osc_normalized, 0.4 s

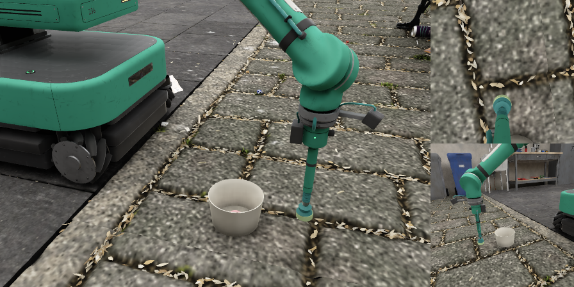R 742 -242 51, 1 0 -100, 0 -100 0, 0. Camera 740 -859 545, -25 83 -49, 96 29 0

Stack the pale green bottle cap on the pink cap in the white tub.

[-0.131, -0.002, 0.261, 0.000, 0.000, 0.000, 1.00]
